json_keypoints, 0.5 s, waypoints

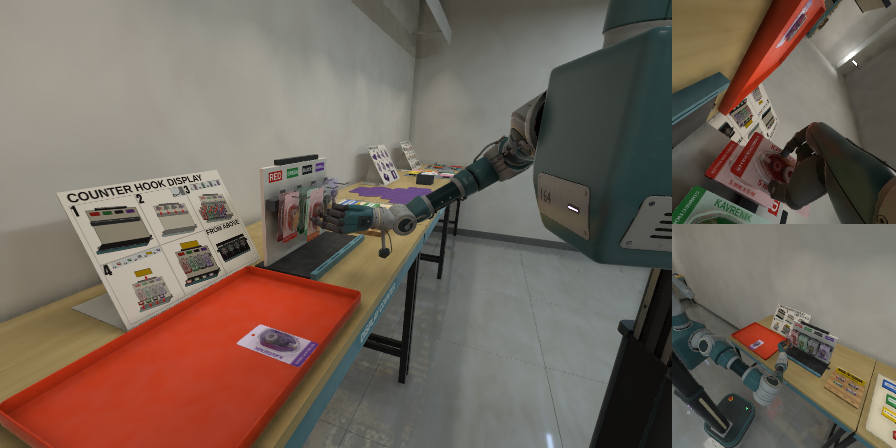R 502 -383 161, 97 -24 9, 24 97 1, 24, tips 16 20 124, 15 72 125, 6 45 63, -10 43 56, -22 42 51. Base. Camera 303 456 400, 17 -94 -28, -98 -19 2
{"arm": {"points": [386.2, -354.5, 150.6, 496.9, -404.5, 161.3, 507.4, -362.2, 161.7], "thumb": [15.7, 20.1, 124.2], "index": [15.4, 72.3, 125.3], "middle": [6.4, 45.1, 62.8], "ring": [-10.4, 42.6, 56.0], "little": [-22.1, 42.0, 50.9]}, "base": [0.0, 0.0, 0.000]}

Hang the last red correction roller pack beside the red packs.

{"arm": {"points": [398.2, -357.1, 144.8, 510.8, -399.5, 156.0, 517.5, -372.2, 156.1], "thumb": [17.4, 41.0, 119.2], "index": [17.2, 52.9, 120.5], "middle": [6.4, 44.3, 63.3], "ring": [-10.6, 42.8, 55.8], "little": [-21.5, 41.6, 51.1]}}
